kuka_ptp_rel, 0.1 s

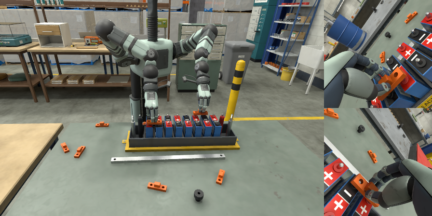R joints 136 33 37 109 60 10 5, 542 -283 150, 1 -1 -100, 87 -49 2, 9, tips 13 29 104, 20 51 105, 6 51 105, -8 36 47. L joints 122 3 52 85 29 2 -32, 597 -59 158, 12 -7 -99, -85 50 -14, 9, tips 13 -28 104, 20 -50 105, 5 -50 105, -9 -36 47. Torso joints 785. Base. Camera 1135 -635 572, -74 49 -47, 54 84 2

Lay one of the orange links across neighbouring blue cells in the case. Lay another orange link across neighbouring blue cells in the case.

R: PTP_REL {A1 -0.27, A2 0.02, A3 -0.13, A4 0.09, A5 -0.20, A6 0.33, A7 0.11}
R: GRIP(0.0)
L: PTP_REL {A1 -0.45, A2 -0.13, A3 -0.24, A4 -0.20, A5 -0.29, A6 0.28, A7 -0.12}
L: GRIP(0.0)
